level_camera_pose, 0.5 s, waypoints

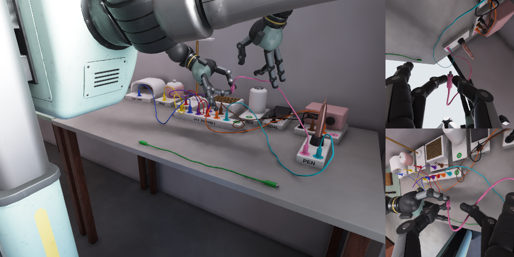R 177 118 776, -22 84 50, 74 48 -47, 40, tips 0 -30 145, 23 102 129, 0 28 146, -23 101 131. L 121 197 811, 75 47 -47, 66 -57 49, 7, tips 0 13 144, 23 -78 145, 0 -11 146, -23 -88 141. Base. Camera 1180, 0 39 92, 100 1 0
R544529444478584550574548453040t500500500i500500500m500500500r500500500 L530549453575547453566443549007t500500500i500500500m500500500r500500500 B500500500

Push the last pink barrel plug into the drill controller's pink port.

R540530443477584550574548453040r500502498 L530549453575547453566443549000t500492497m500511496r500498499
